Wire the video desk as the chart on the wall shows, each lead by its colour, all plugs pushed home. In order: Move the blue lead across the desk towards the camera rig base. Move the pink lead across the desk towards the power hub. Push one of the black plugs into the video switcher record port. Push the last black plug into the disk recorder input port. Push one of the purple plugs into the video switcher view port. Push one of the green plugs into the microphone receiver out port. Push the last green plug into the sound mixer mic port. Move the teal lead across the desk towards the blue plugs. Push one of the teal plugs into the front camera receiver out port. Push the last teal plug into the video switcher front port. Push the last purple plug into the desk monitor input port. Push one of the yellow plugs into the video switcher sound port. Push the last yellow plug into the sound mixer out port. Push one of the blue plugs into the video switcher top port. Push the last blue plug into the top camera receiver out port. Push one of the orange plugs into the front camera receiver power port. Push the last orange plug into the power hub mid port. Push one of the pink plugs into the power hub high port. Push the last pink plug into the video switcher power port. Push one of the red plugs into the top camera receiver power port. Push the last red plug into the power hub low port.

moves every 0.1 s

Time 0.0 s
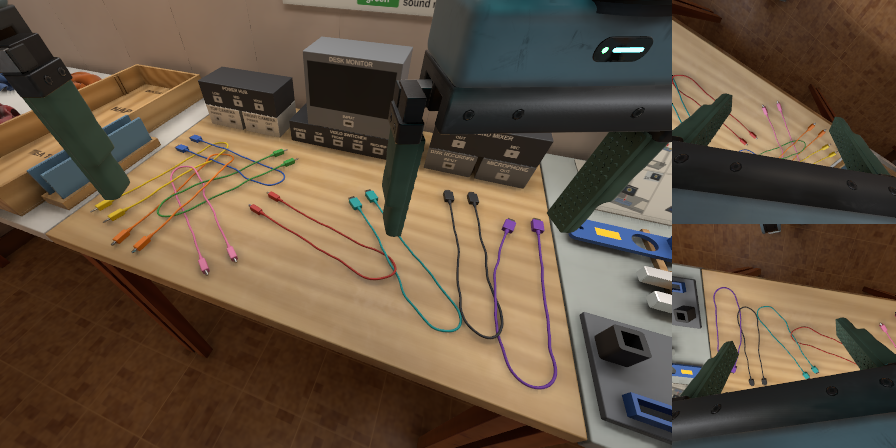C548 R526538282500600500400500498110e600503279 L447535288500600499400500498110e379506259 E498548

L500500500500500500487
L495502502501501500500
L488506505502502500480
L477510510504503500500
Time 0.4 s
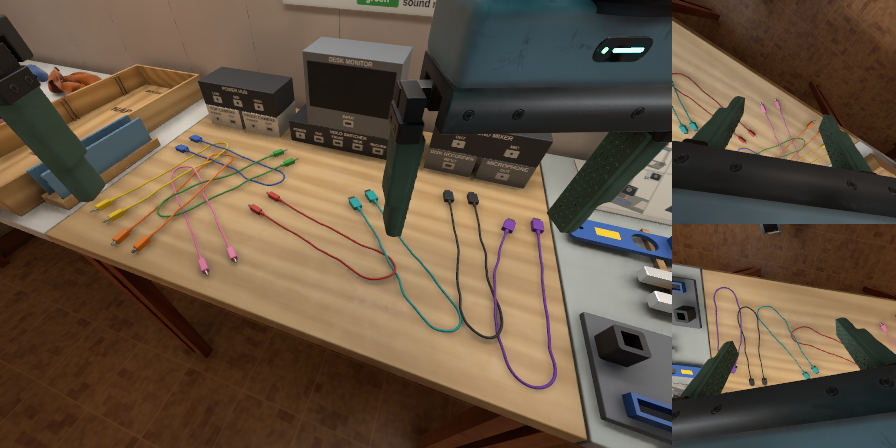C548 R526538282500600500400500498110e600503279 L443537289500600502400500500084e377507258 E498548

L467515514505505500487
L459519518507507500500
L454521520508508500487
L452521521508508500500e476526471
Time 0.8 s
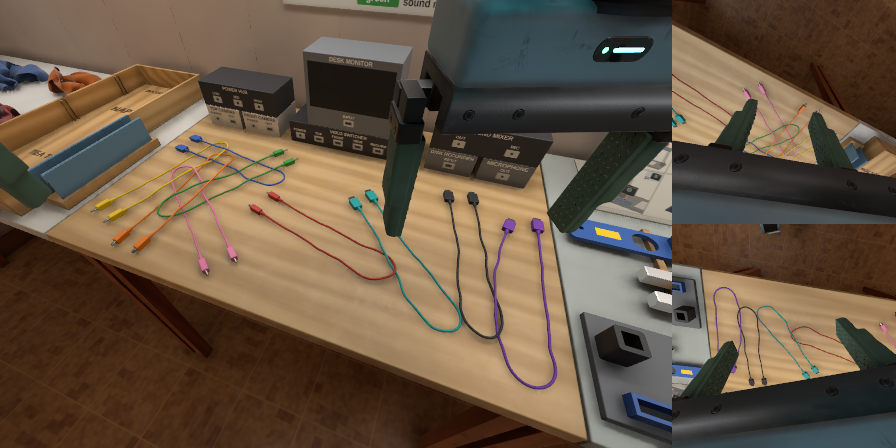C548 R526538282500600500400500498110e600503278 L425545298502599512401500511058e367518250 E498548

L452521521508507500488e479523469
L455520520508507499500
L459519518507507499487
L468515514506505500500
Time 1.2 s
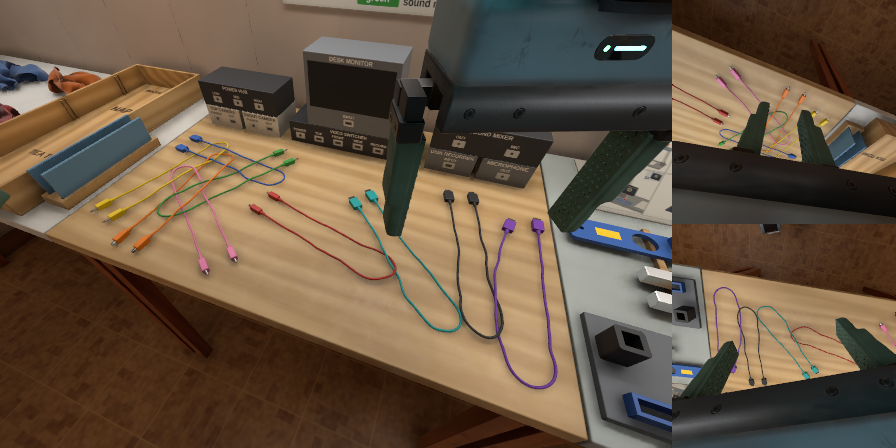C548 R526538282500600500400500498110e600503278 L406554306505597522402500521033e359528238 E498548

L477510510504503500500
L487505506502502500500
hold
L500500500501500500500
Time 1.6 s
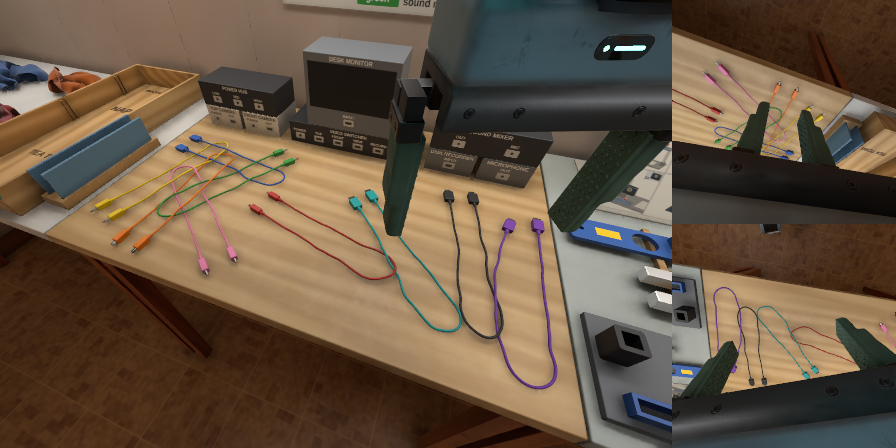C548 R526538282500600500400500498110e600503278 L401556308506597525403500524033e358531235 E498548

L501500500
L500500500
hold
R499500499499501501500
R498501497497502502500
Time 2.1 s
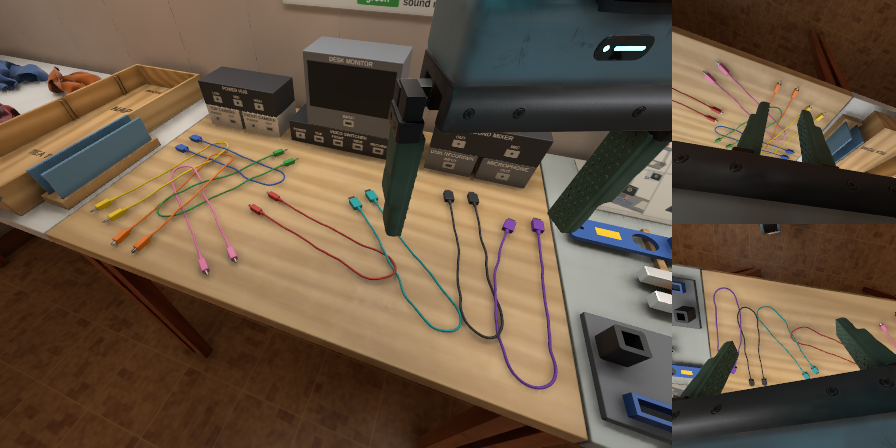C548 R526538282499600500400499499110e600503278 L401556308506597525403500524033e358531234 E498548

R497501495495504503500
R496502493494506505500
R494501490492507506500e507503498
R492500488489509508500e508503497
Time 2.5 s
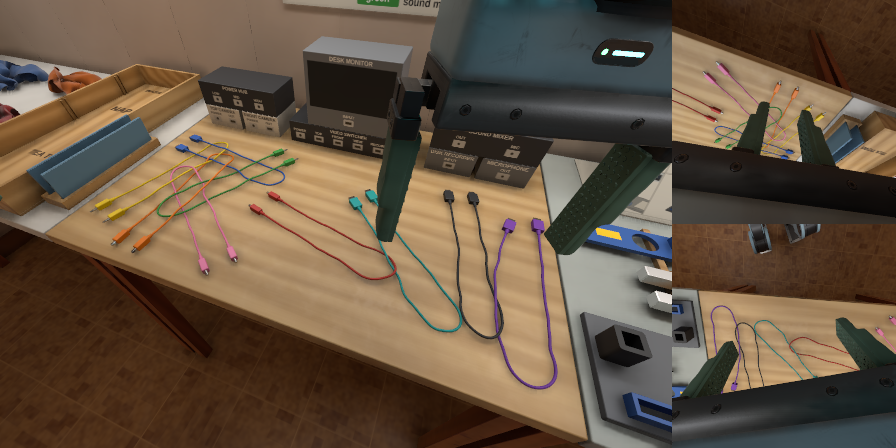C548 R524539279492599491400493507110e602505278 L401556308506597525403500524033e358531234 E498548

R491499487487511509500e509506498
R490498486485512509500e509508499
R488495485483514510500e510508498
R487491485480516510500e512509497
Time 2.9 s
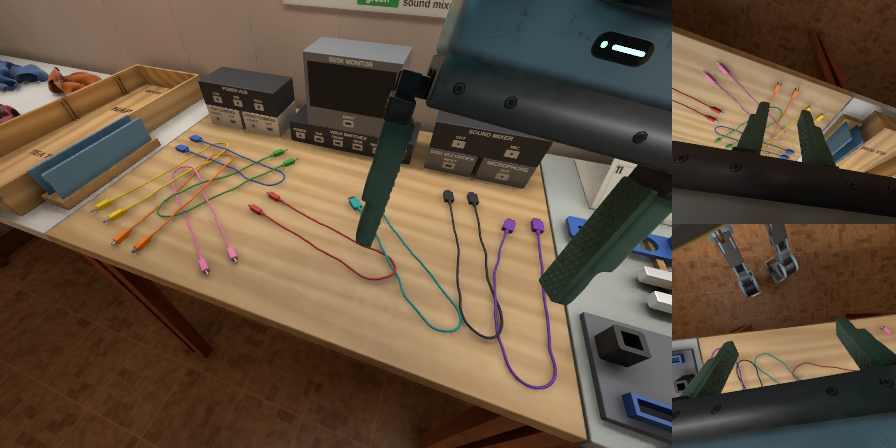C548 R519538273475593473406483528110e606508277 L401556308506597525403500524033e358531234 E498548

R486487485478518510500e513511497
R485483487475520511500e514512496
R484478490472522511500e515512495
R485474494469523510500e514513495
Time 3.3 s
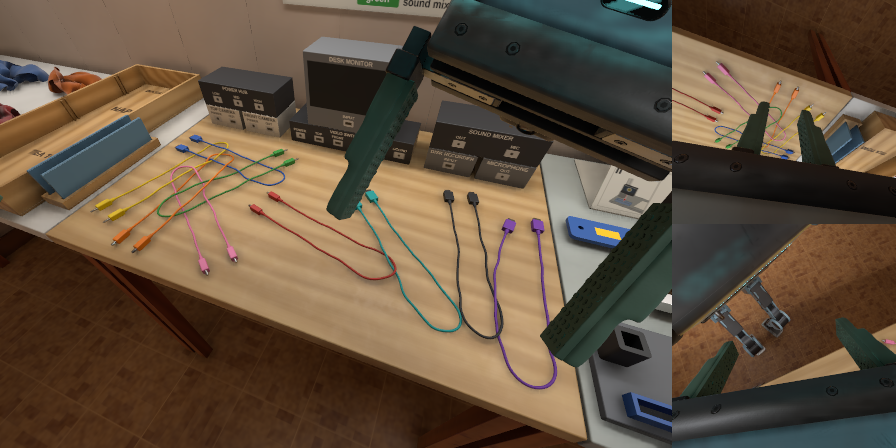C548 R513530267450572453422485561110e612512276 L401556308506597525403500524033e358531234 E498548

R486469499466524510500e516514493
R487465506463525509500e516515493
R490462515460525509500e516515492
R494460524457525509500e517515490
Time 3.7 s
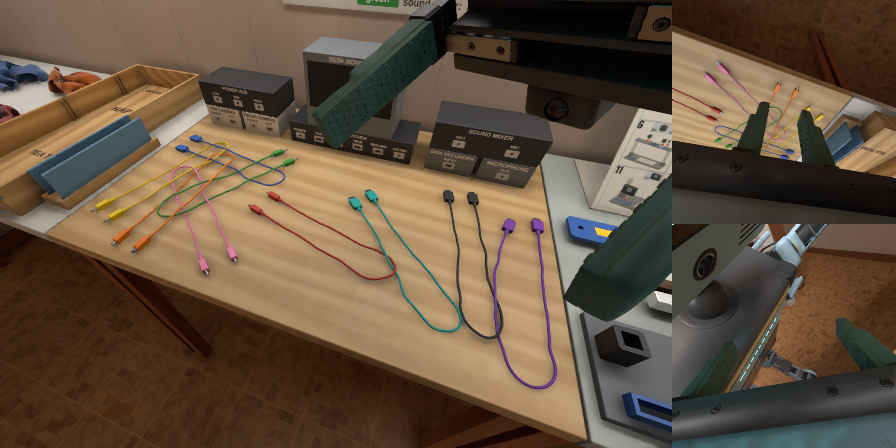C548 R507515270422534447450518585110e618518273 L401556308506597525403500524033e358531234 E498548

R499461533454525508500e517516489
R504464543451524508500e516516489
R511469553448524509500e517517487
R518476561446523510500e518515484
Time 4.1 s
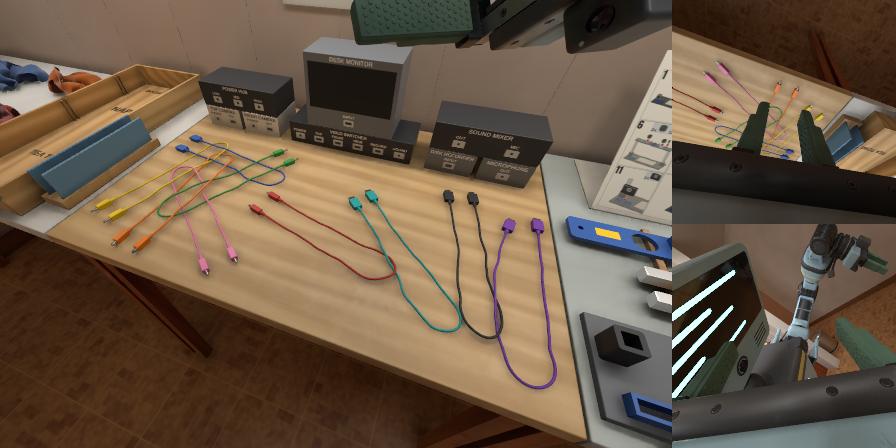C548 R509500288405491471474572564110e626525267 L401556308506597525403500524033e358531234 E498548

R526485568444522510500
R533497572442521511500
R540510572441520514500
R547523569441519515500
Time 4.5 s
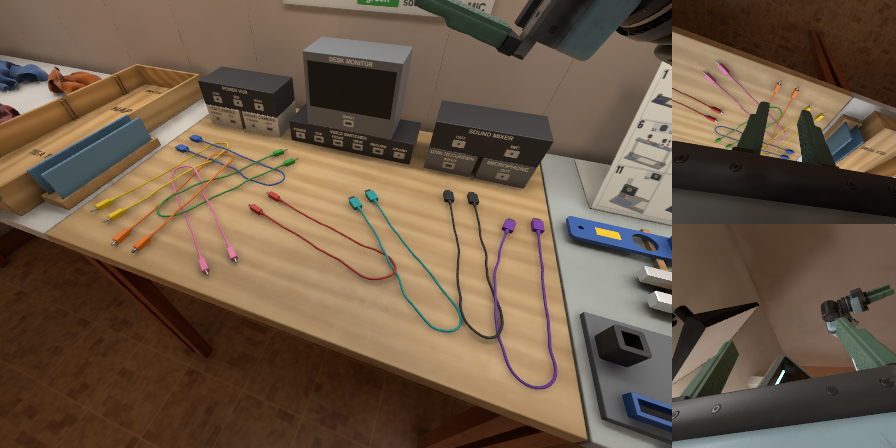C548 R523497318407470522468594495110e633531260 L401556308506597525403500524033e358531234 E498548

R552529562444519516500
R554525549451518517500
R552518533460517516500
R551513522465515515500e512506477
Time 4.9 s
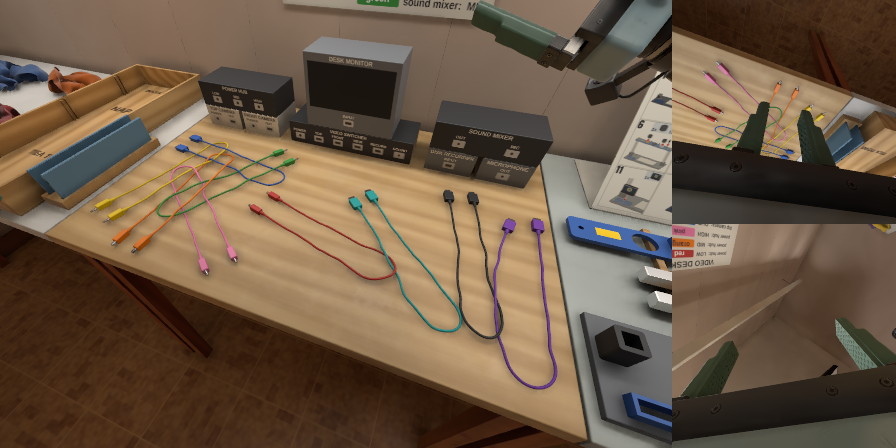C548 R546508340426481564438558447110e639535250 L401556308506597525403500524033e358531234 E498548

R548513512467513514500
R544517505467511513500
R539520498468510513500
R532525493468508510500
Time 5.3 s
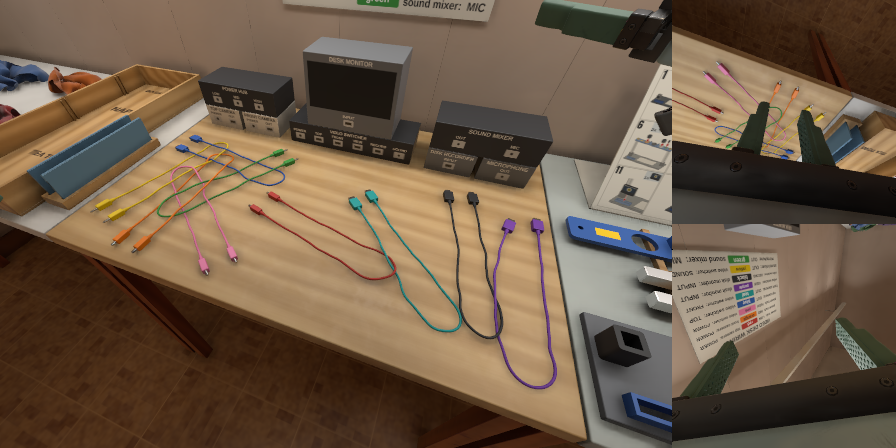C548 R564514343439500580422519441110e643536240 L401556308506597525403500524033e358531234 E498548

R523531492471507503500
R515535494475505496500
R512536494478505492500
R511534492479505490500
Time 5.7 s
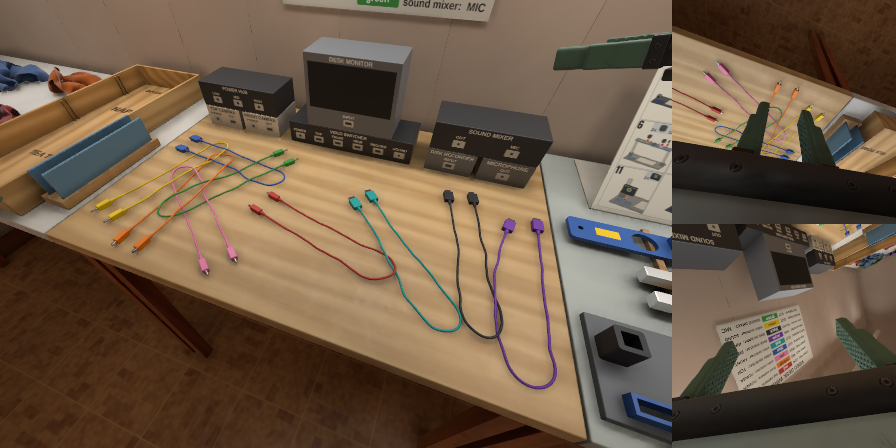C548 R574530339449536578415492448110e644536237 L401556308506597525403500524033e358531234 E498548

R512531489480504490500
R513528487481504490500
R514525486482504491500
R514523484482504491500
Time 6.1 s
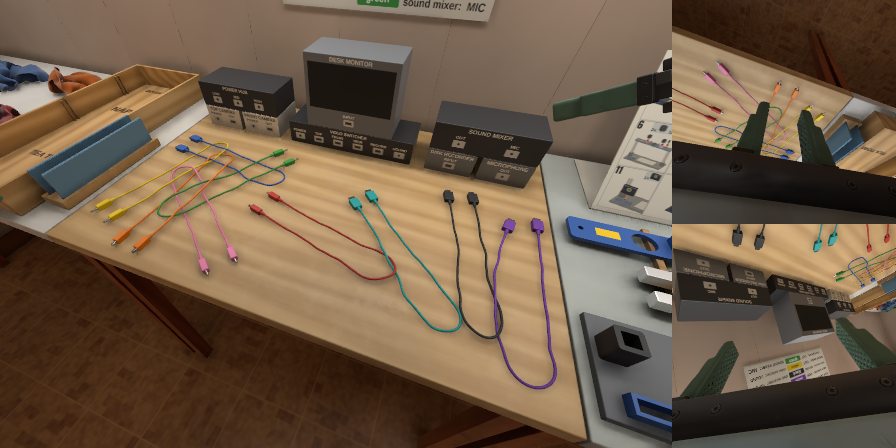C548 R579543334460563566411490456110e643535239 L401556308506597525403500524033e358531234 E498548

R515520483483504491500
R515517482485504491500
R514514482486504492500
R513512483486503492500
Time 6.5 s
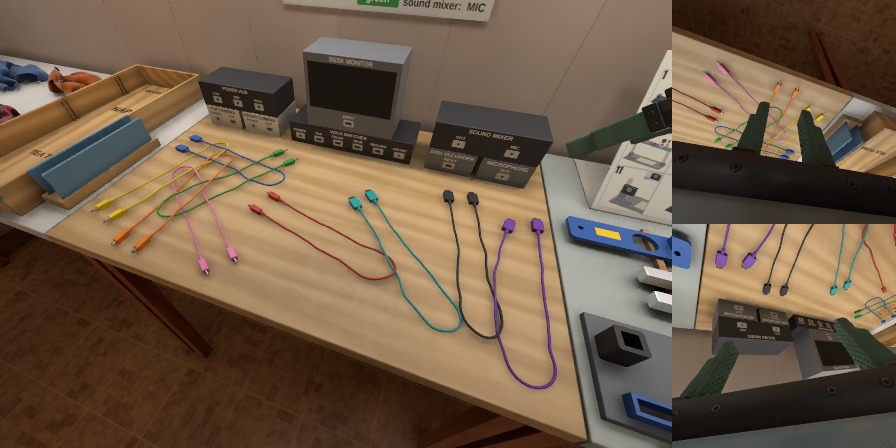C548 R586551326473582551407492464110e643534240 L401556308506597525403500524033e358531234 E498548

R513510484487503493500
R512508484489503493500
R511507485490502493500
R510505486491502494500
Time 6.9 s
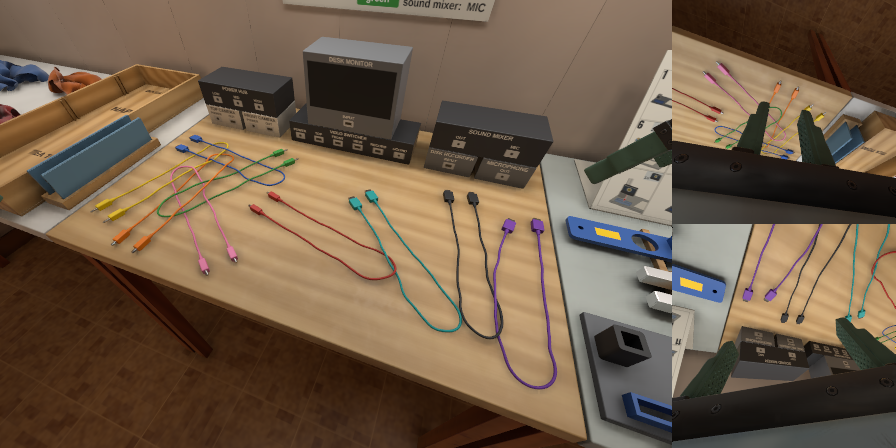C548 R591555319484592537405496468110e642533242 L401556308506597525403500524033e358531234 E498548

R509504488492502495500
R508503490494502496500
R506502491495502497500
R505501493496501497500
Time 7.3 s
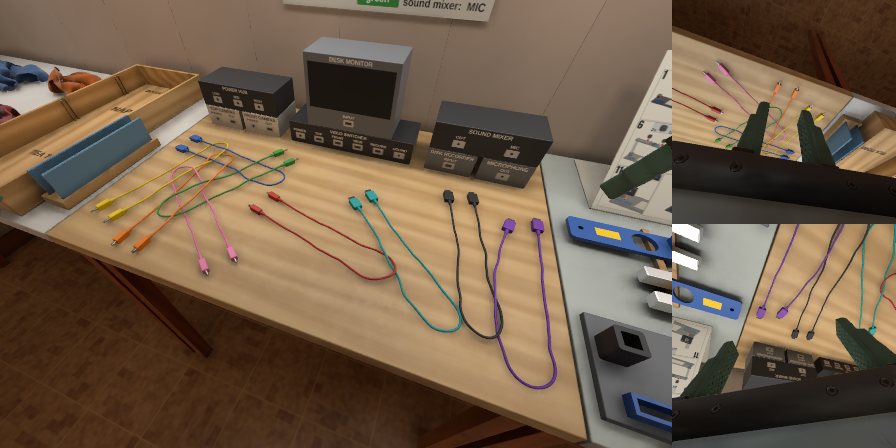C548 R594556314491596528404499472110e642533242 L401556308506597525403500524033e358531234 E498548

R504500495497500498500
R502500497498500499500
hold
hold
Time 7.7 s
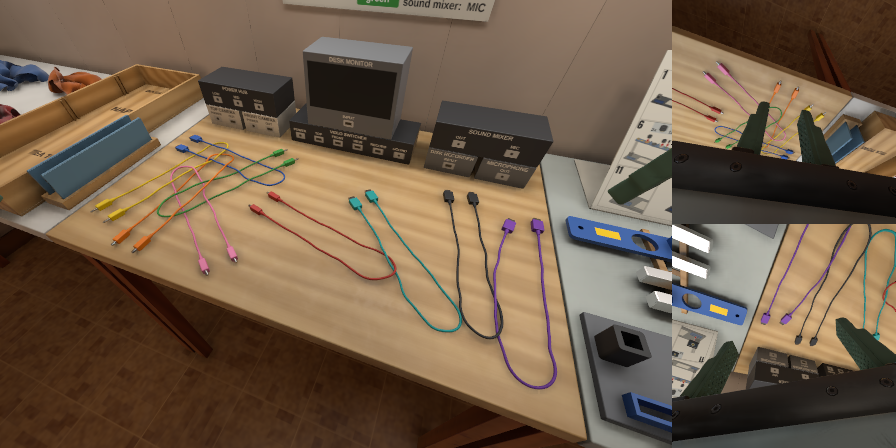C548 R595556312493597525404500472110e642533242 L401556308506597525403500524033e358531234 E498548

hold
E501488
E503463
E505434
E506417
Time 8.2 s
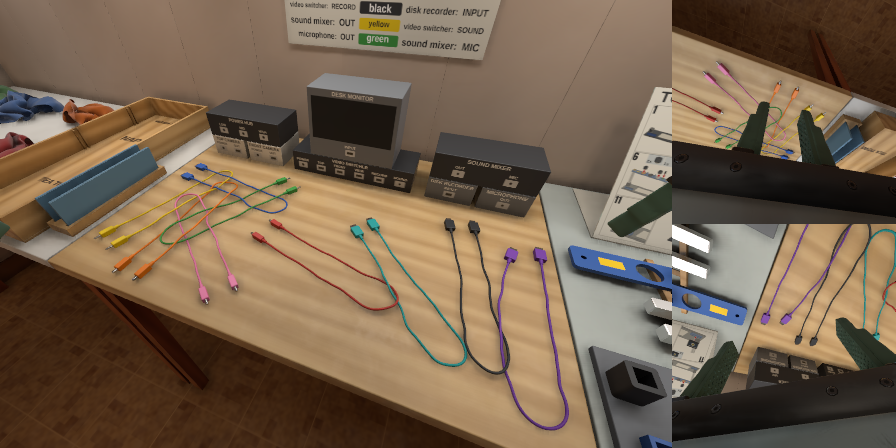C541 R596559310493597525404500473110e642536239 L402559308506597525403500525033e358534234 E499540

E505421
E504445
hold
hold
